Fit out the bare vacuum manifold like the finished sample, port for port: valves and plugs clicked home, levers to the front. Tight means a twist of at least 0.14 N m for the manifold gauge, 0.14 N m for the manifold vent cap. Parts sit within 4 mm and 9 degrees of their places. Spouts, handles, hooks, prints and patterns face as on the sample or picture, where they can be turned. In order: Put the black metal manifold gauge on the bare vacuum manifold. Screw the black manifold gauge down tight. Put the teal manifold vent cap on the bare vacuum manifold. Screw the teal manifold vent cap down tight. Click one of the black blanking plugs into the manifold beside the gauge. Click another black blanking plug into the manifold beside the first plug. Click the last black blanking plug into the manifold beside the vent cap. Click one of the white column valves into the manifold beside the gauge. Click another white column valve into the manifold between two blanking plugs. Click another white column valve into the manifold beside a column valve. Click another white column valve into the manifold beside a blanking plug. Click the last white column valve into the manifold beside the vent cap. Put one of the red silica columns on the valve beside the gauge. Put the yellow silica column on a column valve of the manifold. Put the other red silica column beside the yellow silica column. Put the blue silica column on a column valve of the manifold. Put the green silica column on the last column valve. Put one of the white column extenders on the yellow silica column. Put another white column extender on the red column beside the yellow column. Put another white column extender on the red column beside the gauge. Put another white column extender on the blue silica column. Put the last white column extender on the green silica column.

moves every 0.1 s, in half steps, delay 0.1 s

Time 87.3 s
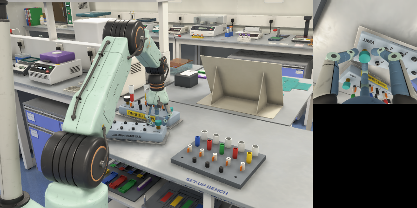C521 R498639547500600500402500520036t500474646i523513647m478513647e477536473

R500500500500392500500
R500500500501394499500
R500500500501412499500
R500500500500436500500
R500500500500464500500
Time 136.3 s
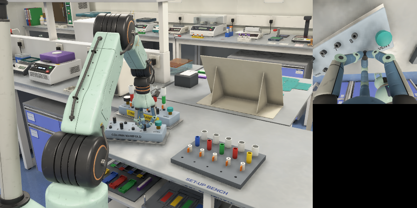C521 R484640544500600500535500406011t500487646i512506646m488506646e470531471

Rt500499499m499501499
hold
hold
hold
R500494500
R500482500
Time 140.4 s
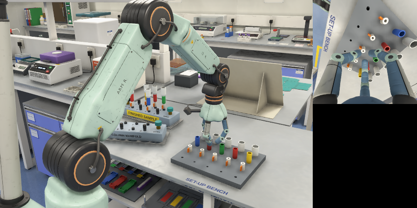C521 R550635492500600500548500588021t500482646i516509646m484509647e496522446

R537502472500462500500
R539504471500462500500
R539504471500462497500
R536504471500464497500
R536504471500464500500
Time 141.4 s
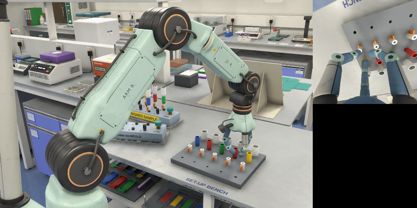C521 R569638478500600500485500599021t500482646i516509646m484509647e506527442

R516516488500490500500
R510514494
hold
R500502500
hold
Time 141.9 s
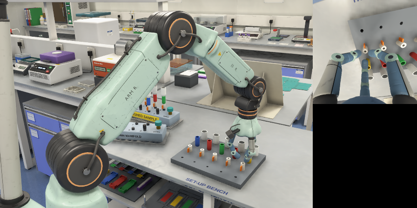C521 R571640476500600500480500598021t500482646i516509646m484509647e508529441

R500502500
hold
hold
hold
R497510500
R497522500
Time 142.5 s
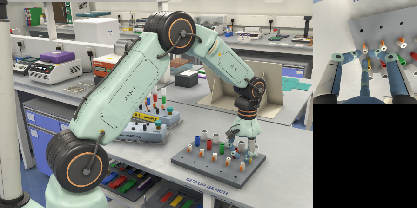C521 R571641476500600500481500598021t500482646i516509646m484509647e508529442

R500528500
R500526500
R500520500
R500514500
R500508500
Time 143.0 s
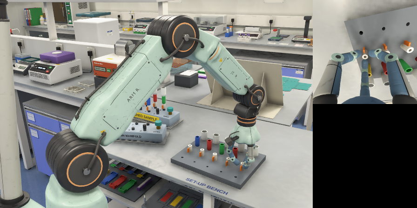C521 R571648476500600500481500598021t500482646i516509646m484509647e511532443

hold
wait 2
Rt500505500i496498500m504497500
hold
Rt500505500m505497500
Rt500505500i496498500m505497500
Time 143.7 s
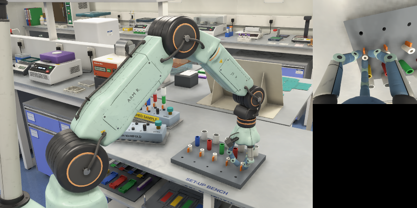C521 R571648476500600500481500598014t500486646i513508646m487507647e511532443

Rt500505500i496498500m503499500
Rt500502498i496498498m504498497
Rt500506496i491495495m510495494
Rt500510494i487492491m514492491
R500494500t500508496i489494493m512494493
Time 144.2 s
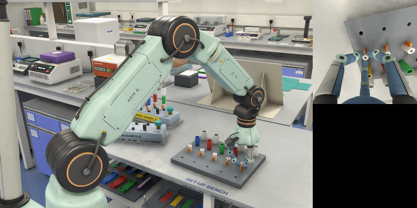C521 R571648476500600500481500598010t500488646i512507646m489506646e511532443

R500484500m511494494
R499470501m511495494
R494458502
R481454512
R457454524500496500500
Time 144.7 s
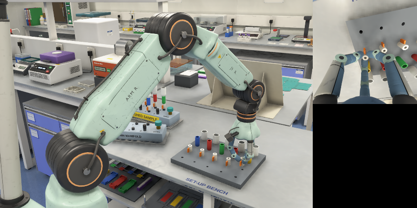C521 R570640477500600500481500598009t500488646i512507646m489505646e507527442

R437462537500492500500
R421470549500492500500
R412480554499492501500
R409486554499490501500
R409490554501490501500
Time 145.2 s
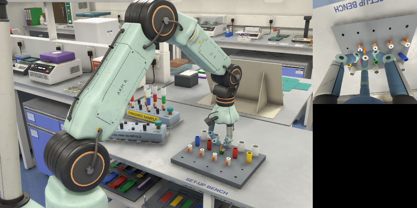C521 R550632489501600499474501597009t500488646i512507646m489505646e493520444

R409492554501490501500t500509495i488493493m512495493
R409492554500490503500i488492493m513495493
R410492555501490501500
R407494555501490501500m513494493
R407494555500490500500
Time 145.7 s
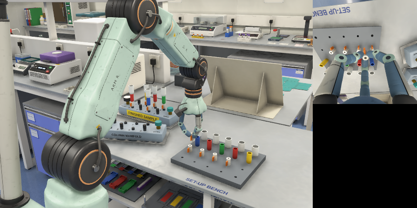C521 R525630504501600500465500594009t500489646i512507646m490506646e483516447

R410494555500490500500
R409492557501490501500
R407492555500490503500
R410494553500490503500
R409494554501490501500
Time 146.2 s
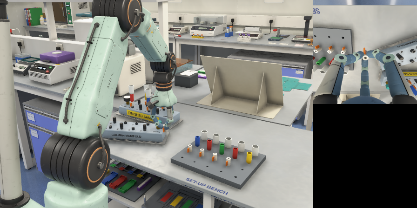C521 R500628519501600499456501590009t500488646i512506646m490506646e474517453

R407492555501490501500
R407494555501490501500
R410494555501492501500
R407494555500490500500i487493492
R407494555500490500500
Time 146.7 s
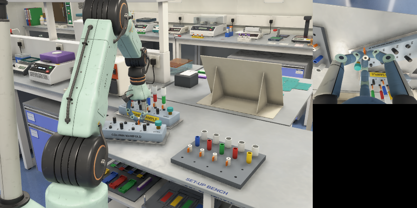C521 R476626534500600500449500586009t500488646i512506646m490506646e465521461

R407496555501490501500
R409498554501490501500
R415504552501490501500
R428510542501492501500
R447514531
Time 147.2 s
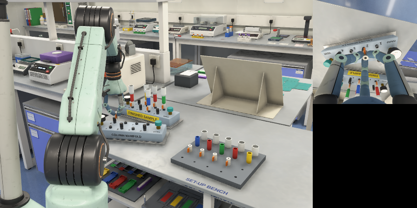C521 R452626549501600500441500581009t500489646i512507646m490506646e455528471

R469516519500498500500
R487514509
R497508503501500501500
hold
hold
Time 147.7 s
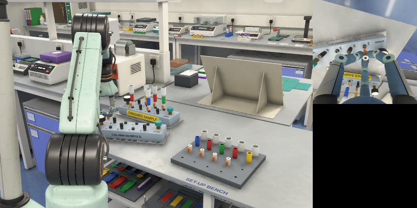C521 R446629552500600500440500580009t500489646i512507646m490506646e453531473

hold
hold
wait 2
R503510500
R504518499
R501520499
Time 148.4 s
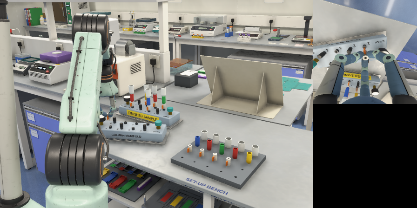C521 R446631552500600500440500580009t500489646i512507646m490506646e453532474

R500520500i486492492m512495493
R500520500
R500516500
R500512500
R500510500
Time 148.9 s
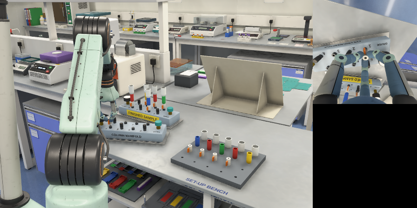C521 R446636552500600500440500580009t500489646i512507646m490506646e453534475

R500510500
R500510500
hold
hold
R500512500t501509496m513495494
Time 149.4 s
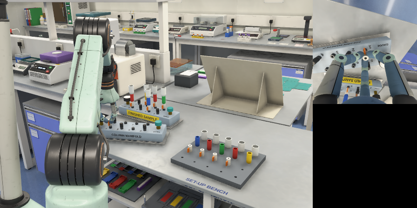C521 R446637552500600501440500580008t500489645i512507646m490506645e453534475

R500520500i485492491m513495493
R500526500
R500528500t501509496
R500530500i486492493m513492493
R500526500
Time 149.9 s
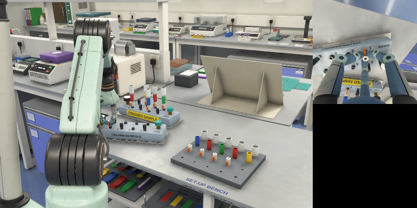C521 R446639553500600501440499580008t500489645i512507645m490505645e453535476

R500528500
hold
R500520500
R499510499
R499502499
R500496500
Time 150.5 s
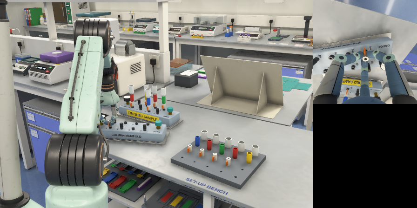C521 R446639552500600501440499580008t500489646i512507645m490505645e453535476

R500496500
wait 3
Rt500508496i489494494m511495494
Rt500503499i496498498m504498498
Rt500499500i501501500m499500500
Rt500497500i503502500m497501500
Rt500496500i503502500m497502500
hold
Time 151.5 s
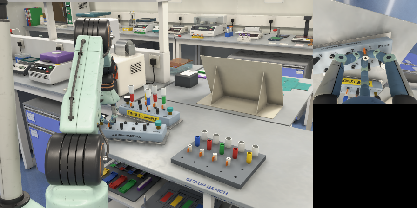C521 R446638552500600500440500580013t500486646i514508646m487506646e453535476

Rt500498500i501500500m498502500
Rt500498500
R500498500
R500488500m499501500
R501476499i500501500
R501468499
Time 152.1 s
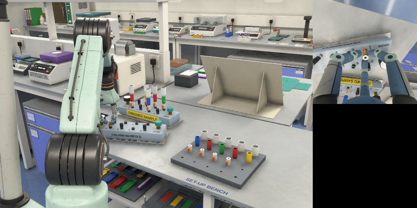C521 R446636552500600500440500580019t500482646i516509646m485508646e453533475

R504464496
R523468487500502500500
R544480477500506500500
R566490466500510500500
R579496457499512499500
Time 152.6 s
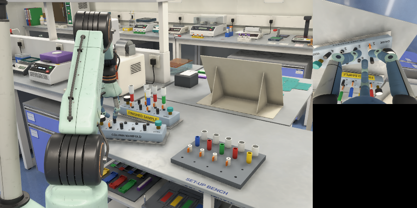C521 R455629548500600501443499582020t500482646i516509646m485509646e458527469

R591500452499512499500
R591504452499512501500
R592508450499514501500
R594508449499514499500
R591508452500512497500
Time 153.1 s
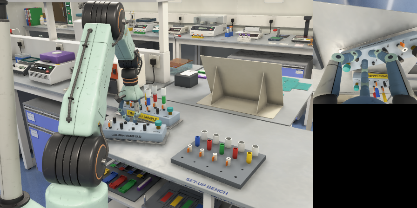C521 R478630535499600500452500588020t500482646i516509646m485509646e468521461

R591508452500512500500
R591510452500512500500
R591508452499514499500
R592508450499514499500
R592508450499514499500
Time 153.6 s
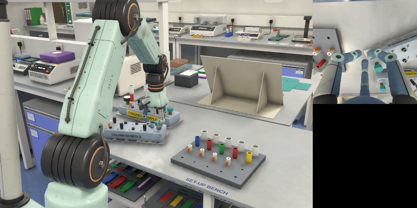C521 R502632522500600500464500593020t500482646i516509646m485509646e477519455

R591510452499512499500
R591512452499512499500
R592514450499512499500
R589516453501512499500
R575520461501512499500
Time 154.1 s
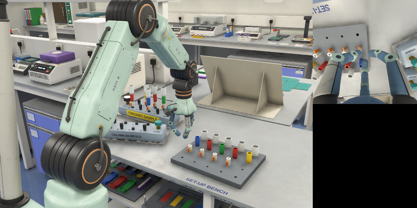C521 R527635508500600500475500597020t500482646i516509646m485509646e488521451

R562522467499510499500
R538520480
R519518488
R506514495
hold
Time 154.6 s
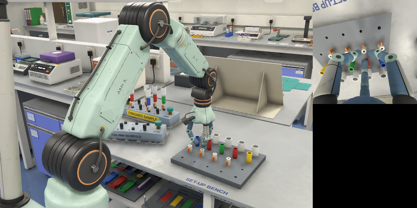C521 R539641501500600500480500598020t500482646i516509646m485509646e493524451

hold
hold
hold
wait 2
R501510501500502500500
R503520500
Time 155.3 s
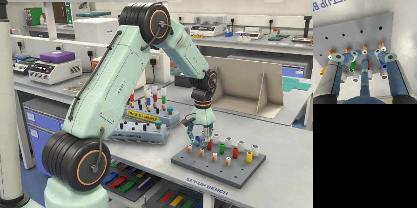C521 R539642502500600500480500598020t500482646i516509646m485509646e493524452

R501526499
R499526499
R500520500
R500514500
hold
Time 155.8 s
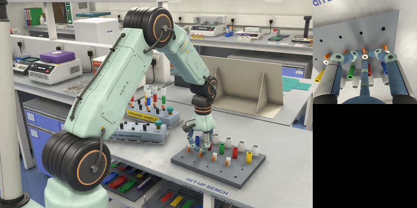C521 R539647501500600500481500598020t500482646i516509646m485509646e495527453

hold
hold
Rt500505500i496498500m503498500
hold
Rt500505500i496498500m503498500
Rt500505500i496497500m504498500
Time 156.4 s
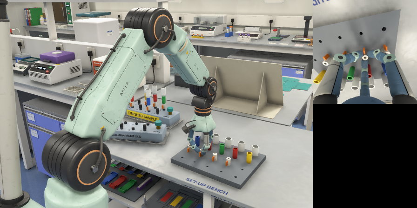C521 R539648501500600500481500598012t500487647i512508647m487507647e495527454

Rt500501500i498499500
Rt500503498i496497497m504498497
Rt500507496i490494494m509495494
Rt500511494i486492491m513493492
R500494500t500510495i487493493
R500484500m512494494
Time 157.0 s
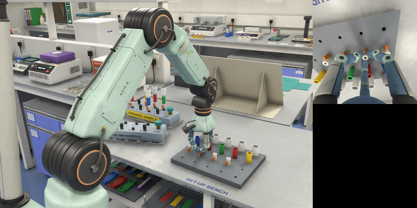C521 R539648501500600500481500598009t500489646i511507646m489506645e495527453

R499474501
R497466503
R485462513500498500500
R466466528500496500500
R445472541500492500500
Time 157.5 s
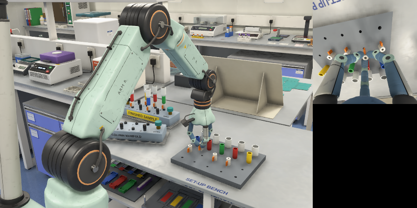C521 R537639503500600500480500598009t500489646i511507646m489506646e491523452

R429474555500488500500
R421478562499486501500
R418482564501484501500
R417484563501484501500
R415484564500486500500
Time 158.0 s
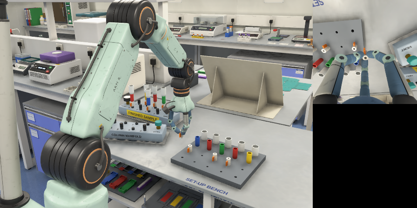C521 R517633519500600500468500595009t500489646i511507646m489506646e481522456

R415486567500486500500
R415486567501486501500
R415486564500486503500
R417486563501486501500
R418488564501484501500
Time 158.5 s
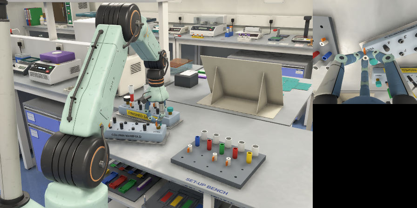C521 R494629537500600500456501590009t500489646i511507646m489506646e472526465

R418488564501484501500
R418490564500486500500
R415492564500486500500
R421496559501486501500
R433502551501488501500
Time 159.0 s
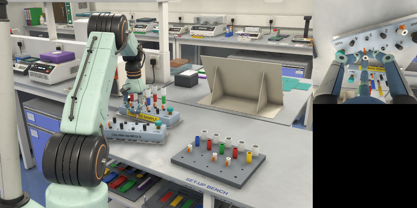C521 R471626555500600499443501582009t500489646i511507646m489506646e463535475

R451508538501492501500
R470514524
R488514511500498500500
R497508503
R500502500
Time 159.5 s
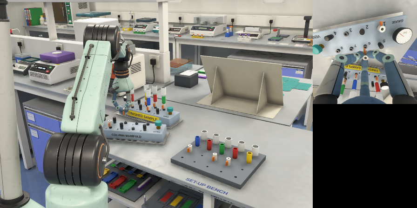C521 R462629562500600499439501579009t500489646i511507646m489506646e459540480

hold
hold
R500502500
Ri487492492m512495493
R500500500
hold
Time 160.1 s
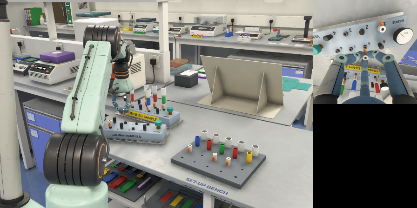C521 R462629562500600500439500579009t500489646i511507646m489506645e459540480

hold
hold
R500508500500502500500
R500516500
R500522500500502500500
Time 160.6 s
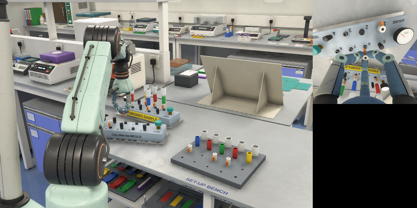C521 R462631562500600500440500580009t500489646i512507646m489506645e459541480

R501520501
R501518501
R501516499
R501514499
R500510500
